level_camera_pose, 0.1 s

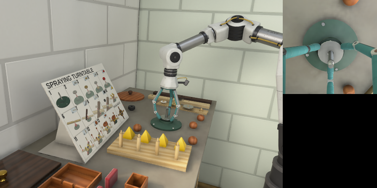R 142 431 1015, 0 100 0, -37 0 -93, 52, tips 0 -32 198, 28 17 199, -27 17 199. Base. Camera 1270, 2 30 95, 100 -5 0
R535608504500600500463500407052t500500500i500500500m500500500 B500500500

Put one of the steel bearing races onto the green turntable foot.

Rt500499500i501500500m499500500
